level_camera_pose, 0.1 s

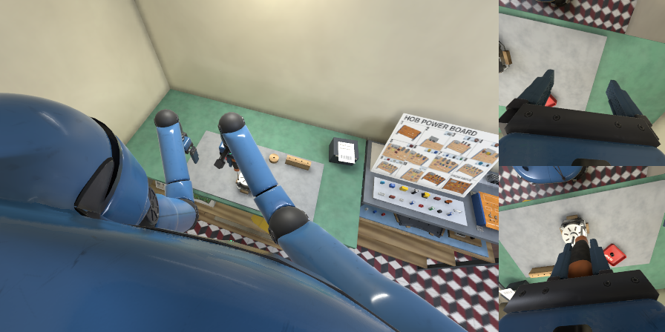R -50 682 397, 1 100 0, -95 1 31, 30. L -276 747 473, 0 100 0, -94 0 33, 94. Base. Head 25 60. Camera 912, 0 87 49, 100 0 0
R487671349501600500405501531030 L431687368500600500406500533094 B500500500 E500500

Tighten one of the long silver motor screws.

R487670349501600499402501482024 E499500
